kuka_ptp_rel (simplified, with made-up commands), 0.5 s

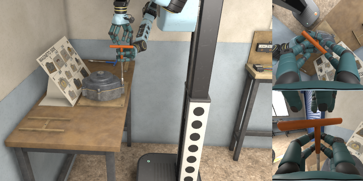R joints 27 54 -93 115 51 31 69, 304 10 1093, 40 92 3, 92 -40 -1, 0, tips 19 -8 130, 19 5 130, -19 7 130, -19 -6 130. L joints 115 14 -111 123 -77 66 147, 300 -1 1176, 1 1 -100, 69 72 1, 40, tips 19 28 131, 19 -28 131, -19 -28 131, -19 28 131. Torso joints 923. Base. Camera 155 1162 1520, 5 -88 -47, -100 -6 0

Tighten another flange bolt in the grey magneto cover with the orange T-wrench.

R: SET_thumb({thumb_x 0.0, thumb_y 11.7, thumb_z -5.5})
R: SET_index({index_x 0.0, index_y -17.0, index_z -9.7})
R: SET_middle({middle_x 0.0, middle_y -16.8, middle_z -9.6})
R: SET_ring({ring_x 0.0, ring_y 17.8, ring_z -9.5})
L: PTP_REL {A1 0.53, A2 -0.14, A3 -0.28, A4 -0.15, A5 0.58, A6 -0.26, A7 6.63}
L: GRIP(40.6)
